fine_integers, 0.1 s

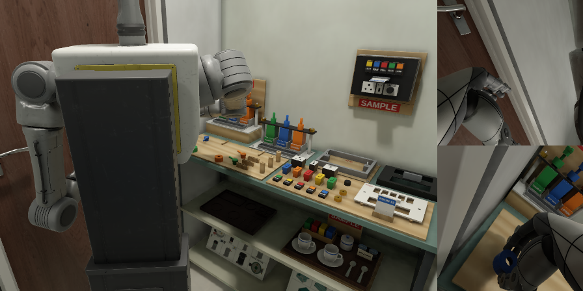R 720 -68 64, 1 0 -100, 74 -67 1, 34, tips 14 25 134, 25 75 135, 7 75 135, -11 43 69. L 204 320 441, -28 33 90, 0 -94 35, 104, tips 9 10 133, 25 -112 135, 6 -113 135, -11 -113 131. Base. Camera -701 -161 612, 92 -5 -39, -6 -100 0
72048,-6790,6426,28637,12731,128,3362,1435,2473,13380,2521,7454,13496,705,7457,13497,-1057,4338,6860,20445,32023,44069,4351,-5431,-30075,10370,876,998,13307,2487,-11238,13487,648,-11262,13530,-1136,-11319,13131,0,0,0

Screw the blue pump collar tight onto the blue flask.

71513,-11382,8489,28625,12887,18,1882,1535,3725,13180,2524,6904,13398,695,6993,13353,-1057,4338,6565,20422,31917,44075,4353,-5416,-30083,10370,876,998,13307,2487,-11238,13487,648,-11262,13530,-1136,-11319,13131,-11,11,3
